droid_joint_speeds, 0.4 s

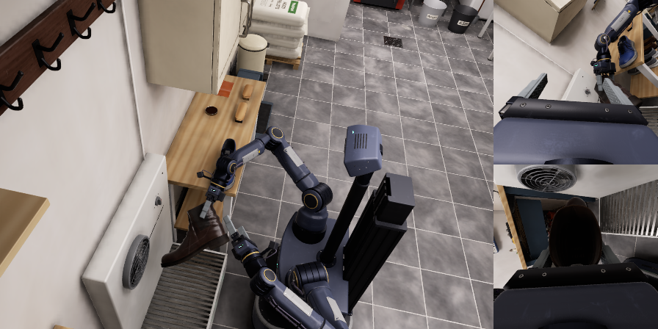R joints 30 58 81 94 129 -47 58, 519 38 747, 21 77 -60, 1 -61 -79, 77. L joints -68 -47 -47 118 17 33 59, 373 197 950, 59 -81 3, -41 -33 -85, 110. Torso joints 171. Camera 288 966 2073, 6 -69 -73, -98 -19 9

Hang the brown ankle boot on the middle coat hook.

[0.39, 0.19, 0.66, -0.01, 0.47, -0.10, -0.24, 0.39, -0.57, -0.13, -0.32, -0.20, -0.25, 0.22, -0.55, 0.00, 0.001]
